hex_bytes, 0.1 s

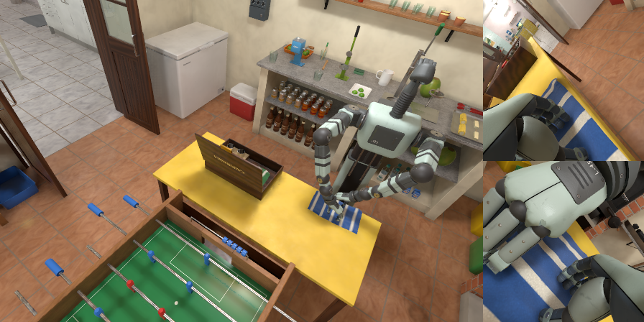R 637 1266 856, 0 100 1, 86 0 -50, 41, tips 13 13 105, 18 66 105, 3 66 106, -11 66 103. L 687 1266 940, 1 100 0, 86 0 -52, 40, tips 13 -13 104, 18 -66 105, 3 -66 105, -10 -66 102. Base. Camera 1281, 6 71 70, 100 -8 0

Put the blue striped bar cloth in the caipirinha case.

8027FC8148008008007E38008008008008008008008008008008008007FE8008158008008007EC800800800800800800800800800800800800800800800
